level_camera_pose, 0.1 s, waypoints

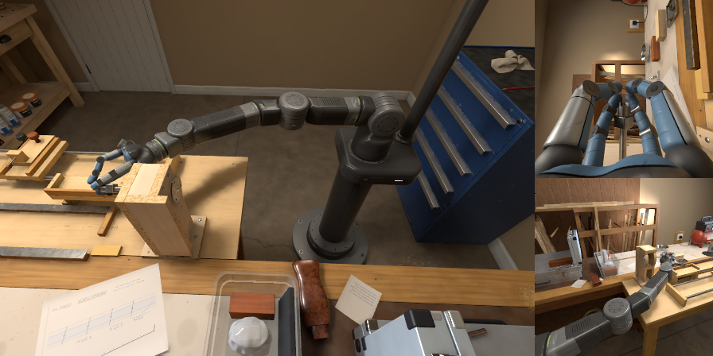R -412 500 397, -67 0 -75, 53 71 -47, 12, tips 0 -14 147, 14 0 146, 0 14 147, -14 0 147. Camera 1560, 1 76 65, 100 -1 0
R397625349433500425553571453012t500500500i500500500m500500500r500500500

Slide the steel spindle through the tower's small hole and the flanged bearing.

R403625349445500417559571461011m499500500r500501500
